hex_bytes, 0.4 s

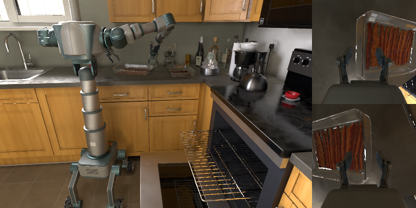R -35 339 1677, -12 84 53, 92 30 -27, 66. L -401 328 1793, 39 83 39, 91 -30 -27, 66. Base. Camera 1347, 0 41 91, 100 0 0

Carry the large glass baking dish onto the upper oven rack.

7978759D18107F57EB5007917A59C3800800800500800800800
